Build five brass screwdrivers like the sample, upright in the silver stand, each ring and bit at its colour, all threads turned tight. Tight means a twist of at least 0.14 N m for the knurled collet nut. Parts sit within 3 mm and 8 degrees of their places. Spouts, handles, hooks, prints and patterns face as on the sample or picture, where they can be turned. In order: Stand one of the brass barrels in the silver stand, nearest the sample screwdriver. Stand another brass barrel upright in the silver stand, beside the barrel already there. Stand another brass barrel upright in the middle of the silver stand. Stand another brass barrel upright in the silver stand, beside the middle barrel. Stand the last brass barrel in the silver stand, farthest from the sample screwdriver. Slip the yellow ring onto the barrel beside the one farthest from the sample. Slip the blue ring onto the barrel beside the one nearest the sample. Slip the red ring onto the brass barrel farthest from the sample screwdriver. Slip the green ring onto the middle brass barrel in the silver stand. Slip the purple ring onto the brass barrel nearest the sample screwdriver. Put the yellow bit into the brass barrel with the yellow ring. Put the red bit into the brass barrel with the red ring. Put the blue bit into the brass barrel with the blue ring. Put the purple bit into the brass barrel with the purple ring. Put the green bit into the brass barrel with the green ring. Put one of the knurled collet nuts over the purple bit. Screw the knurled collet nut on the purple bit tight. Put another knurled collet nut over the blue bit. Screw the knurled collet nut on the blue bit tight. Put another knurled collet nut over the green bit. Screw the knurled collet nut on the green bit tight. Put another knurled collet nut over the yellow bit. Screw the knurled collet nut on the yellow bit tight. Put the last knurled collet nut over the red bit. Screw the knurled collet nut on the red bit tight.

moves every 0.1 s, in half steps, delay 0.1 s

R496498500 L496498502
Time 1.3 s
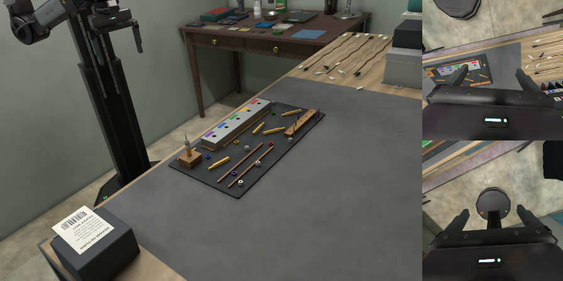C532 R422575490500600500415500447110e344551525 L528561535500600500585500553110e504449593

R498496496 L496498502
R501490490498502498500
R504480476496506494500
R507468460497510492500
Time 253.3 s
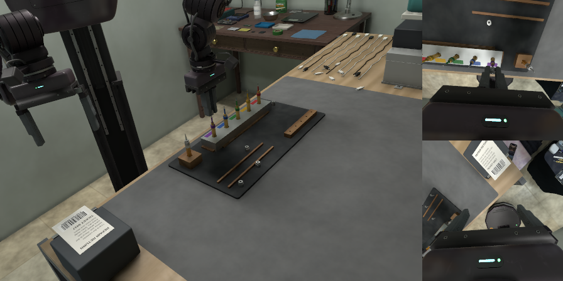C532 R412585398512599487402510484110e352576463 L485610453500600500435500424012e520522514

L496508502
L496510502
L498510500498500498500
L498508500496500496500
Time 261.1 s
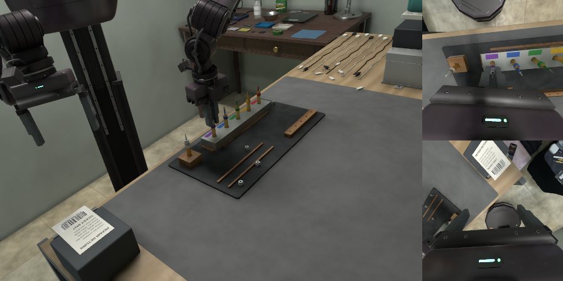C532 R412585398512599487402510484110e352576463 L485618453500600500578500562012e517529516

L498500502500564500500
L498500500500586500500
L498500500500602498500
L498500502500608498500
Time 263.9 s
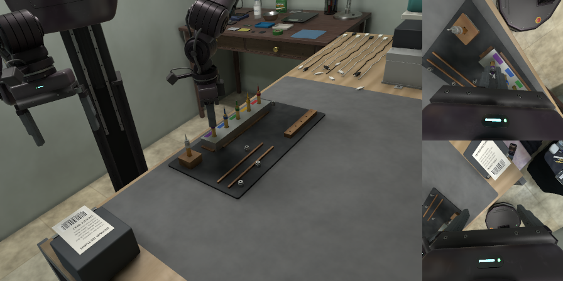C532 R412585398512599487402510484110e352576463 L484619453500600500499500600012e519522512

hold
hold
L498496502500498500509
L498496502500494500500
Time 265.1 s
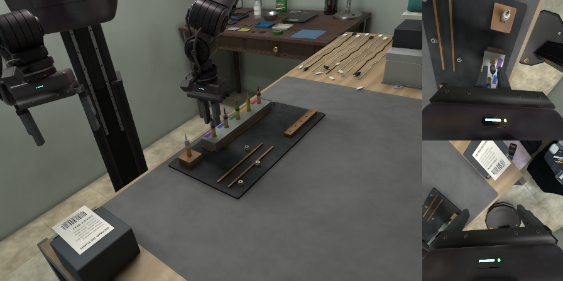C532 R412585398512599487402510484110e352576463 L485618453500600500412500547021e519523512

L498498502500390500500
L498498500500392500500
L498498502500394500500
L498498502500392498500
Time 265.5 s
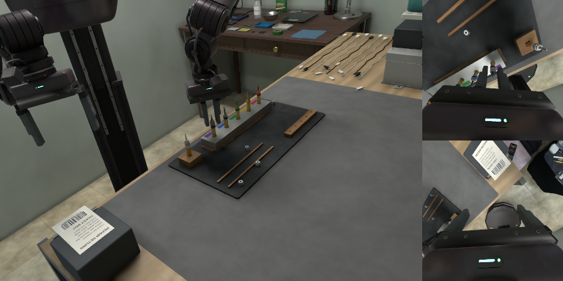C532 R412585398512599487402510484110e352576463 L485618453500600500406500466021e519524513

L498498502500392498500
L496500502500392500500
L498498500498392500500e498500498
L498498502500392500500
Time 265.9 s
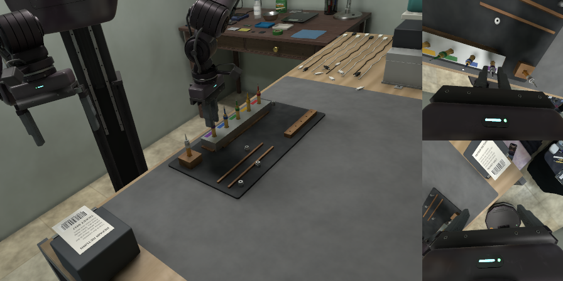C532 R412585398512599487402510484110e352576463 L484618453500600500461500408021e519526514

L498498500500392500500
L496500502500392500500
L498498500500392500500
L498498502500392500500
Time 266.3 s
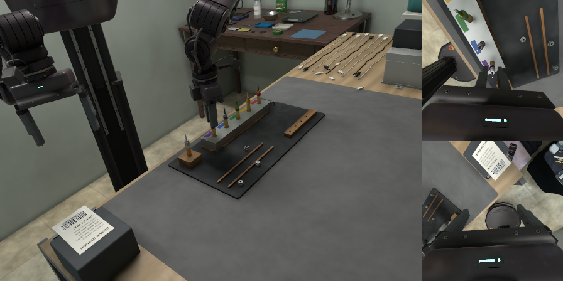C532 R412585398512599487402510484110e352576463 L484618453500600500541500409021e518526514

L498498502500392500500
L496498502500392500500
L498498502500392500500
L498498502500392500500e500500496
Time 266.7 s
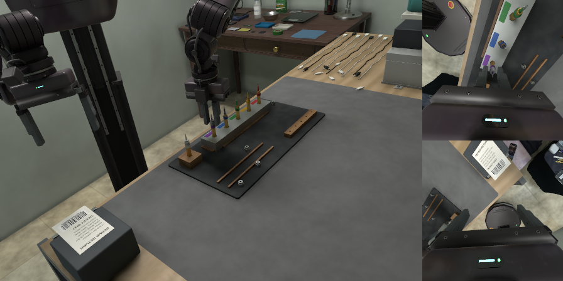C532 R412585398512599487402510484110e352576463 L484618453500600500595500469021e518527515

L498498500500392498500
L498498500500394500489
L498500502500414500500
L500498502500440500500
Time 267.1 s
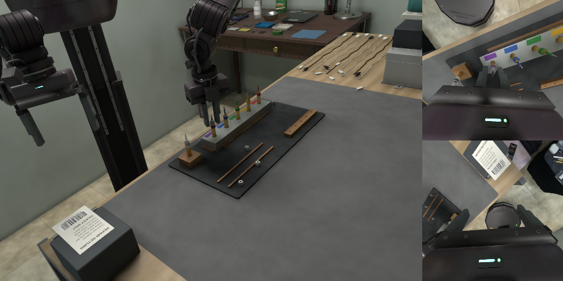C532 R412585398512599487402510484110e352576463 L484618453500600500589500547021e518528515

L498498502500468500500
hold
L498498502500498500500
hold
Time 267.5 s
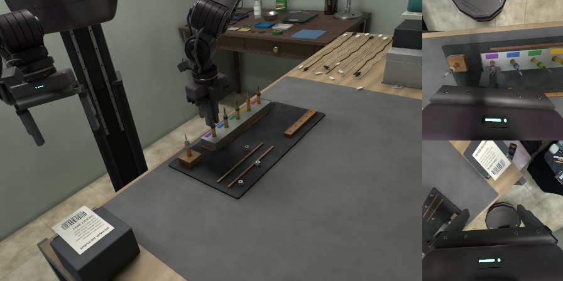C532 R412585398512599487402510484110e352576463 L485618453500600500577500564012e517529515

hold
hold
L498498502500532498500
L498498502500564498500
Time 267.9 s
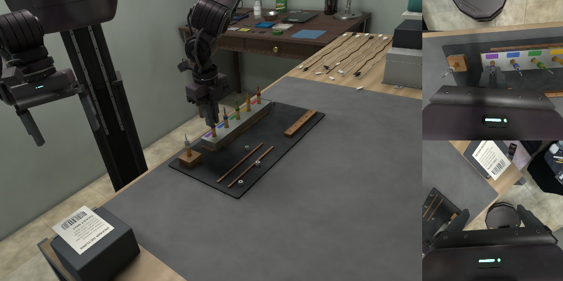C532 R412585398512599487402510484110e352576463 L485618453500600500579500562012e518529515

L498498502500586500500
L498498502500600500500
L498498502500608500500
L498498500500608500500
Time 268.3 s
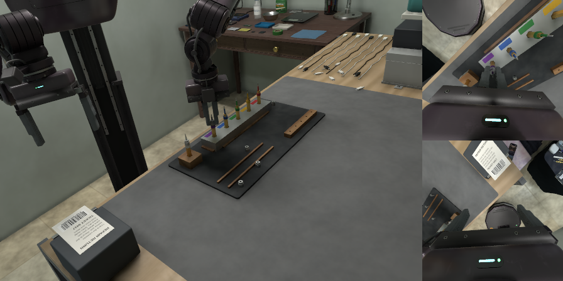C532 R412585398512599487402510484110e352576463 L484618453500600500600500497012e518528515

L498498500500608500500
L498498500500608500500
L498498502500608498500
L498498502500606498500
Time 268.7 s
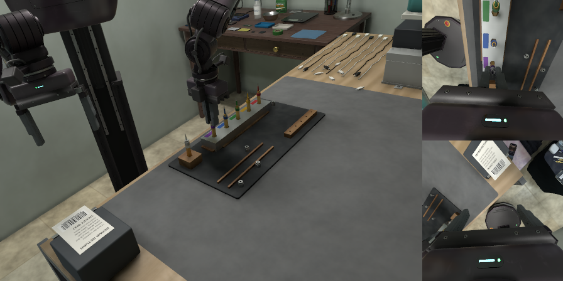C532 R412585398512599487402510484110e352576463 L485618453500600500566500425012e518527515

L498498502500606500500e503490492
L498498502500608500500
L498498502500608500500
L498498502500608500500
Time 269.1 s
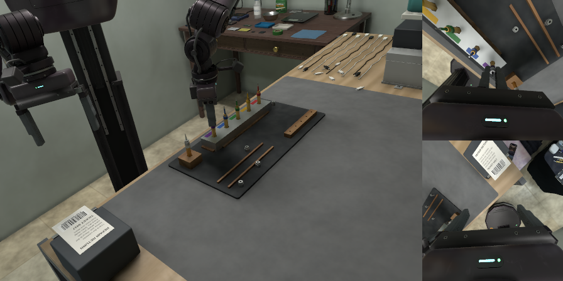C532 R412585398512599487402510484110e352576463 L484618453500600500489500401012e519525514

L498498502500608500500
L498498502500608500500
L498498500500608498500
L498498500500608498500
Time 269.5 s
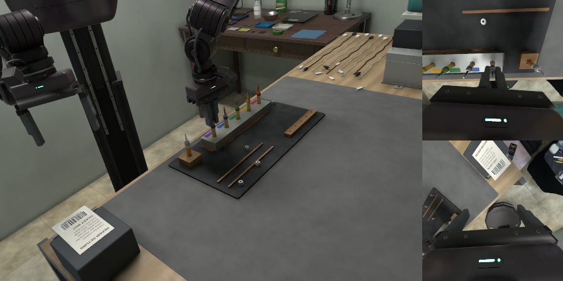C532 R412585398512599487402510484110e352576463 L484618453500600500420500440012e519525513

L498498502500606500500
L498498502500606500500
L498498502500608500500
L498498502500608500500
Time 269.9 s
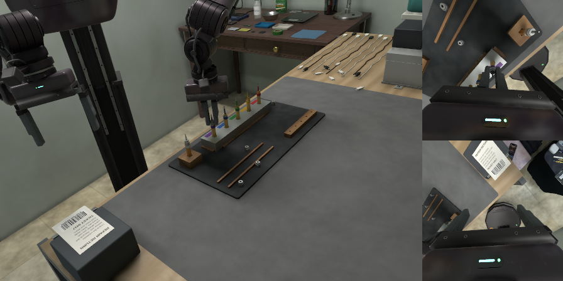C532 R412585398512599487402510484110e352576463 L484618453500600500402500518012e519524513

L498498502500608500500
L498498502500608500500e502492494
L498498500500608500500
L498498502500604500500
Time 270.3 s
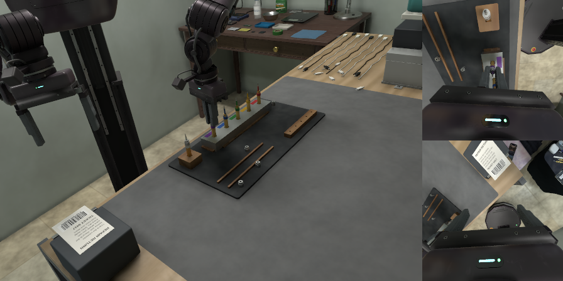C532 R412585398512599487402510484110e352576463 L484618453500600500447500585012e519523513

L498498502500588500500
L498498502500568498509
L498498500500542498500
L498498500500520500500
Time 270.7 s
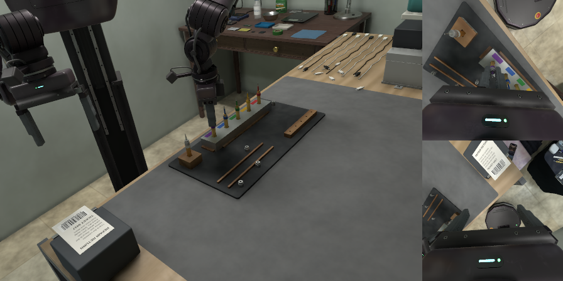C532 R412585398512599487402510484110e352576463 L484618453500600500504500600012e520522512

hold
L498498502
hold
L498498502
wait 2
L498498502500466500500
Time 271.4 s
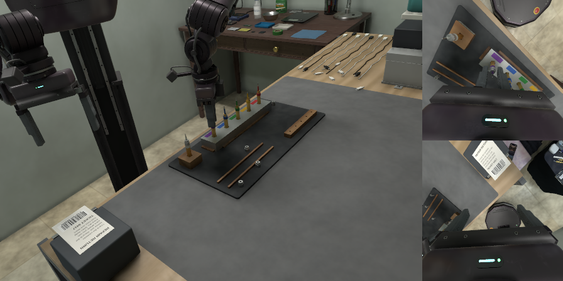C532 R412585398512599487402510484110e352576463 L485618453500600500509500600021e520522512

L498498502500428500500
L498498502500408500500
L498498502500398500500
L498498500500392500500
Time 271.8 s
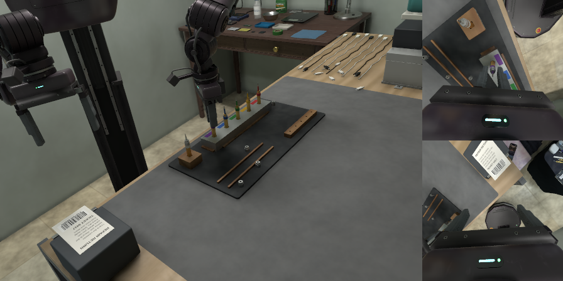C532 R412585398512599487402510484110e352576463 L485618453500600500465500594021e519522512

L498498500500392500500
L498500502500392500500e500500496
L498500502500392500500
L498498500500392500500
